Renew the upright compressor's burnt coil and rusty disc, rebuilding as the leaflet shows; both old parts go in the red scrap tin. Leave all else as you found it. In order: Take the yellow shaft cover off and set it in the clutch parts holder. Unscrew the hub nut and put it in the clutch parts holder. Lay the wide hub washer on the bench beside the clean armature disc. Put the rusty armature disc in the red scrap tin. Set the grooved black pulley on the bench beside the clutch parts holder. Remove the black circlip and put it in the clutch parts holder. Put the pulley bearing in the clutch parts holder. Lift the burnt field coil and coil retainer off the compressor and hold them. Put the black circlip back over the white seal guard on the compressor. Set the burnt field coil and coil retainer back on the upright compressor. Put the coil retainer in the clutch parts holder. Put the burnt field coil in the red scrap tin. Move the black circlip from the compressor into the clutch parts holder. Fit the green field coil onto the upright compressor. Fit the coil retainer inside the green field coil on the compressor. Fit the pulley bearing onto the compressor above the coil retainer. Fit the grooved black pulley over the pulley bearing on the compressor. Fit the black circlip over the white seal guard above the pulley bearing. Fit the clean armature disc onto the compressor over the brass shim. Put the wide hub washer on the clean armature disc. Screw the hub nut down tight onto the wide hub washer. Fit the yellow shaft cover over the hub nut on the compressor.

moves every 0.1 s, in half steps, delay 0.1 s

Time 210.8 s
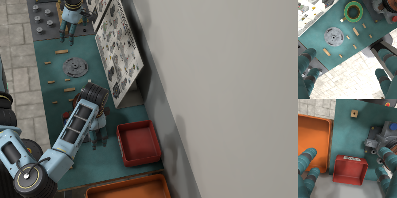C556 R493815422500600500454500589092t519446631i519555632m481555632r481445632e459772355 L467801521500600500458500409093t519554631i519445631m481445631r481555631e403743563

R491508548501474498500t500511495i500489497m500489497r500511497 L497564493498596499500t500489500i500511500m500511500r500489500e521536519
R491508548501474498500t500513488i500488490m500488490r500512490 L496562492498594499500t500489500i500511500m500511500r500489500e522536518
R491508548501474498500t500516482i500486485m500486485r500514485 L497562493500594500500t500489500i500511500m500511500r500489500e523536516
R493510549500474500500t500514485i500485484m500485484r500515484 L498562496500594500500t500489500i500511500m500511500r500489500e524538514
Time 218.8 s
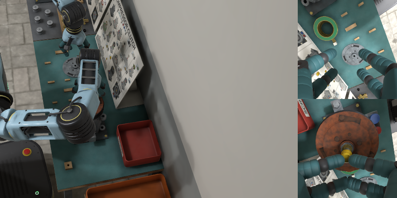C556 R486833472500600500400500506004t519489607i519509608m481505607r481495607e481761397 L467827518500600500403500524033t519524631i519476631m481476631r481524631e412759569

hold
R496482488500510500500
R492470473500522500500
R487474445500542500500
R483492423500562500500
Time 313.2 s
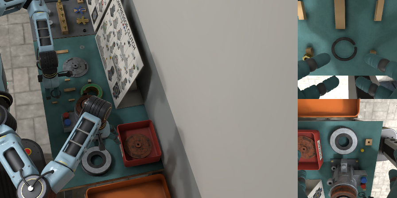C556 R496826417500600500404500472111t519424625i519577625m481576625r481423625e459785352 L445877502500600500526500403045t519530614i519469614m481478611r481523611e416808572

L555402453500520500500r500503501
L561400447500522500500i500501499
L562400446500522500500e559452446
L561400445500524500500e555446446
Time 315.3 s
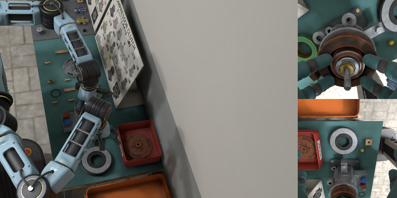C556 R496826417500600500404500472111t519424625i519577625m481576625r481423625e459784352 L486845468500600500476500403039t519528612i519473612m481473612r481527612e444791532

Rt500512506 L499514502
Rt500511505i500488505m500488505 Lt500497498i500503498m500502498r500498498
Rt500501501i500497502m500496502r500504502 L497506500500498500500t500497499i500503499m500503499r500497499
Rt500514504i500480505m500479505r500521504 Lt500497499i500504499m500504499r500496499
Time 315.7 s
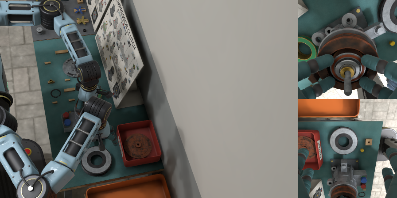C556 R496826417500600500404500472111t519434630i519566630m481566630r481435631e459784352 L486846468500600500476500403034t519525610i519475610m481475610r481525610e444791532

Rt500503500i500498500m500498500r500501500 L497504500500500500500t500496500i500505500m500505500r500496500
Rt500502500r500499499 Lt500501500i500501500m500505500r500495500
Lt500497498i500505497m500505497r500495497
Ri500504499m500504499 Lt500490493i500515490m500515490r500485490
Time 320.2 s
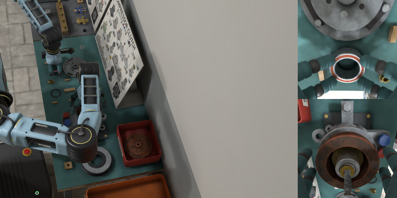C556 R486846468500600500404500472108t519438631i519563631m481562631r481438631e486782392 L442882535500600500528500404030t518523609i519477609m481477609r481523609e389802585

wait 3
L500496497
R498500496 L502496497
Lt500483488m500525478
hold
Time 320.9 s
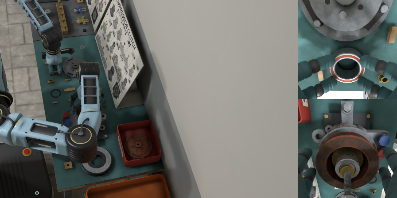C556 R486847468500600500404500472108t519438631i519563631m481562631r481438631e486782392 L443882535500600500528500404030t518523609i519477609m481477609r481523609e390802585

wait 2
Rt500512500i500488500m500488500r500512500 L497502498500498500500t500491495i500515491m500515490r500486491
L497504498t500499500i500499500m500499500r500499500
Rt500511500i500488500m500489500r500512500 Lt500502500i500498500m500498500r500502500
R500500497500502500500t500510500i500489500m500490500r500511500 L498498499t500503502i500497501m500497501r500503501
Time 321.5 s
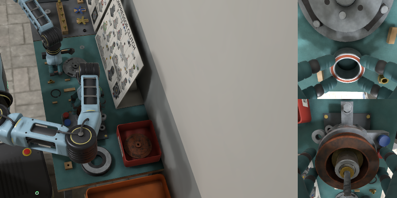C556 R486847467500600500404500472092t519447632i519555631m481555632r481446631e486782392 L443882535500600500528500404031t518523609i519477609m481477609r481523609e390803585

Rt500499500i500489500m500489500r500506500 L498482499i500497502m500497502r500504502
R497498498500500500500t500505501i500492501m500492501r500509501 L499462494m500497501
R497498498t500520499i500470498m500470498r500530498 L498454482498502503500m500498501
Rt500535495i500452490m500452490r500551489 L500458466498502506500
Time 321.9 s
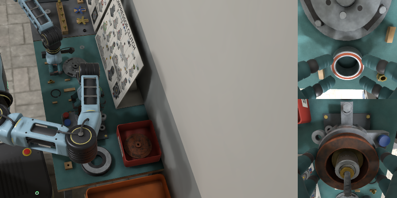C556 R486847467500600500404500472082t519450632i519549631m481549631r481450631e486782391 L442878535500600500528500404036t518526611i519474611m481474611r481526611e390801585

Rt500539493i500445485m500445485r500557484 L500470444498500510500
L498482426495500514500
L497494413496500517500
Ri500444484 L498504408496500517500
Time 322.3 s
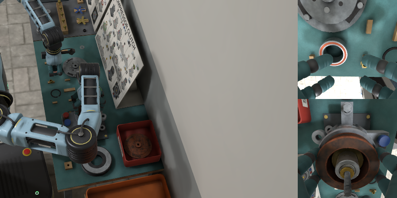C556 R486847467499600500404499472079t519453631i519548631m481548632r481452631e486782391 L443874525494600498528500404037t518526611i519473611m481473611r481526611e400803582

L500518410496500517500
L498530416494500515500
L497546427494500513500
L497554442496500509500
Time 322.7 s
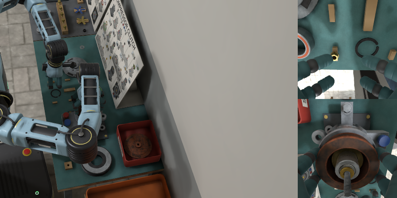C556 R486847467499600500404499472079t519453631i519548631m481548632r481452631e486782391 L443876511484599496528501404037t518526611i519473611m481473611r481526611e410807576

R498494499 L498542464
R498488499
R498474499
R497458498
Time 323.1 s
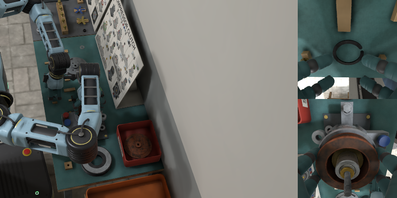C556 R486846467499600500404499472079t519453631i519548631m481548632r481452631e486781391 L443884503480598495528500404037t518526611i519473611m481473611r481526611e416813570

R497438498
R497424500
R497406500
R498396499
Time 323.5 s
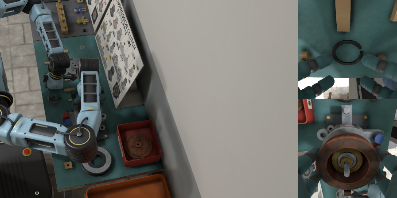C556 R486836467500600500404500472079t519453631i519548631m481548632r481452631e485777391 L443884503480598494528500404037t518526611i519473611m481473611r481526611e415813570

R499394492
R503400482e486462488
R506416463e482470470 Le506494499
R508434442e477482452
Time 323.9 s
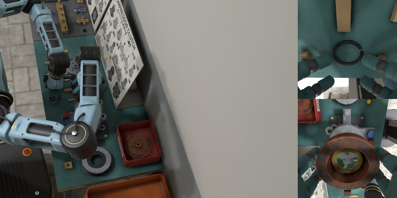C556 R486821466500600500404500472079t519453631i519548631m481548632r481452631e484772390 L443884503480598494528500404037t518526611i519473611m481473611r481526611e415813570

R513460419e472502432
R518482401e465516417
R520506387e456530406
R522524381e447538402
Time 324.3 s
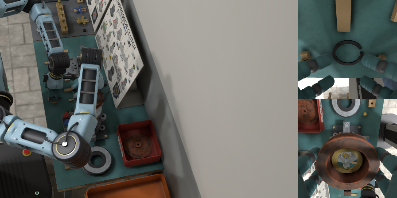C556 R489813454500600501404500472079t519453631i519548631m481548632r481452631e479771379 L443884503480598494528500404037t518526611i519473611m481473611r481526611e416812571

R520540380
R520548384
R517548395 L497500500
R515544408
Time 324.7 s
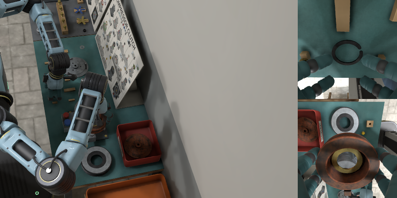C556 R493819433500600501404500472079t519453631i519548631m481548632r481452631e469779362 L443884503480598494528500404037t518526611i519473611m481473611r481526611e416812570

R509534431
R506522453
R502508477
hold
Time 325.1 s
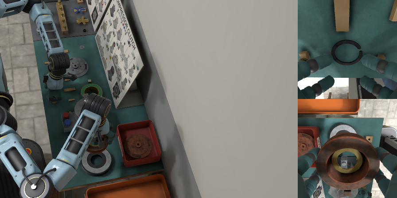C556 R496826419499600501404500472079t519453631i519548631m481548632r481452631e460784353 L443884503480598494528500404037t518526611i519473611m481473611r481526611e416812570

hold
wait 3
R496494502 L496500502
R495494504
hold
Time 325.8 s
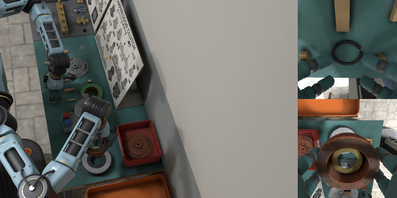C556 R496827418500600500404500472079t519453631i519548631m481548632r481452631e459784352 L443884503480598494528500404037t518526611i519473611m481473611r481526611e416812571

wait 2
Lm500501500
L499502502t500498499i500504499m500504499r500496499
L499508502t500500499i500500499m500501500r500500499
Ri501444484m501445484r501555484 L497514500t500497499i500504498m500504498r500496498
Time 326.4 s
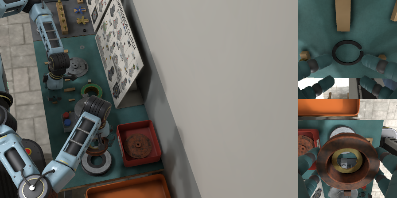C556 R496827418500600500404500472079t519453631i519548631m481548632r481452631e459784352 L443884503480598494528500404036t518526611i519474611m481474611r481526611e416812571

Ri501444484m501445484r501555484 Lt500501500i500499499m500499499r500501499
Ri501444484m501445484r501555484 Li500499500m500499500r500501500
Ri501444484m501445484r501555484
Ri501444484m501445484r501555484 Lt500502501i500498501
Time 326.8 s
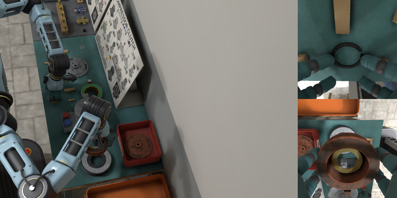C556 R496827418500600500404500472079t519453631i519548631m481548631r481452631e459784352 L443886503480598494528500404033t518525609i519476609m481475610r481525610e416813570

Ri501444484m501445484r501555484 Lm500499500
Ri501445484m501445484r501555484 Lt500496500i500504500m500503499r500496499
Ri501445484m501445484r501555484
Ri501444484m501445484r501555484 L496502502499498502500t500495500
Ri501444484m501445484r501555484 Lt500500499i500501499m500506499r500495499
Ri501444484m501445484r501555484 Lt500497498i500504497m500503498r500497498
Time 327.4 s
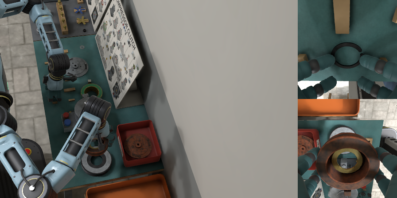C556 R496827418500600500404500472079t519453631i519548631m481548631r481452631e459784353 L443885503480598494528500404031t518523610i519476610m481477610r481522609e416813570

Ri501445484m501445484r501555484 L498504503500500500500t500495497i500508496m500506497r500495497
Ri501445484m501445484r501555484 Lt500493496i500510495m500507495r500493496
Ri502445484m502445484r501555484
Ri502445484m502445484r502555484 Lm500504498
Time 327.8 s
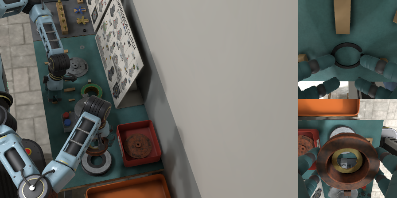C556 R496827418500600500404500472079t519453631i519548631m481548631r481452631e459784353 L443886503480598494528500404031t518523609i519476609m481483607r481517607e416813570

Ri502445484m502445484r502555484 Lr500499499
Ri502445484m502445484r502555484
Ri502445484m502445484r502555484
Ri502445484m502445484r502555484
Ri502445484m502445484r502555484 L496500502
Ri502445484m502445484r502555484 L496492502
Ri502445484m502445484r502555484 L498468503
Ri502445484m502445484r502555484 L500438500
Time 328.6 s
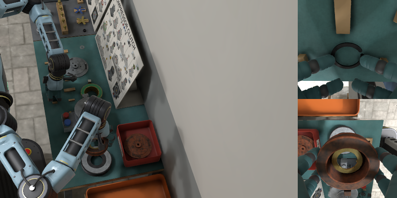C556 R496827418500600500404500472079t519453631i519548631m481548631r481452631e459784353 L443886503480598494528500404031t519523609i519476609m481487605r481514605e416813570

Ri502445484m502445484r502555484 L505414493500504500500
Ri502445484m502445484r502555484 L512402486500508500500
Ri502445484m502445484r502555484 L527396472500512500500
Ri502445484m502445484r502555484 L541394458500518500500
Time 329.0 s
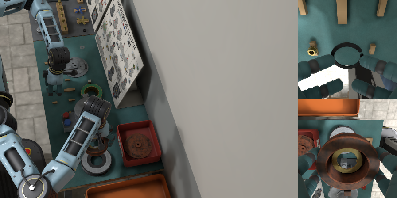C556 R496827418500600500404500472079t519453631i519548631m481548631r481452631e459784352 L444870502481598495526500403031t519523609i519476609m481487605r481514605e419806571

Ri502445484m502445484r502555484 L551394448499522502500
Rt499537494i502445484m502445484r502555484 L557394442499524502500
Ri502445484m502445484r502555484 L558394441499524502500
Ri502445484m502445484r502555484 L558396441500526500500
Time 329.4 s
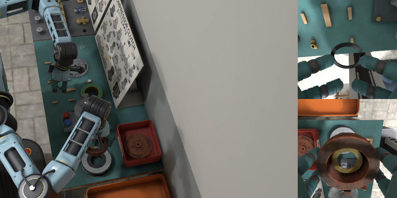C556 R496827418500600500404500472079t519453631i519548631m481548631r481452631e459784353 L453854494480598497515500401031t519523609i519476609m481487605r481514605e428800564

Ri502445484m502445484r502555484 L558396441500526500500e555430424
Ri502445484m502445484r502555484 L561398440500526500500e549418415
Ri502445484m502445484r502555484 L562402439500526500500e539408413
Ri502445484m502445484r502555484 L565410435498528499500e533416401
